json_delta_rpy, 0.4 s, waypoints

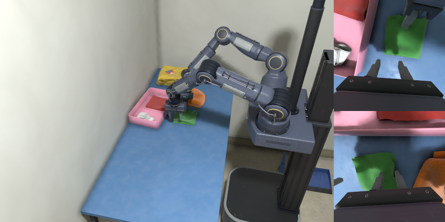R 560 -125 29, 0 22 -97, 3 -97 -22, 31. L 586 16 67, 2 -19 -98, -99 -10 0, 50. Base. Camera 223 1352 1159, 24 -76 -60, -96 -27 -3

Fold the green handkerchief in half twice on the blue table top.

{"right": {"position": {"x": 1.1, "y": -3.8, "z": 14.0}, "rotation": {"roll": -0.3, "pitch": 0.1, "yaw": 0.0}, "grip": 0.33}, "left": {"position": {"x": 0.2, "y": 0.8, "z": -0.6}, "rotation": {"roll": 0.9, "pitch": 0.0, "yaw": 0.0}}, "base": {"forward": 0.1, "left": -0.3, "turn_left": 0.0}}
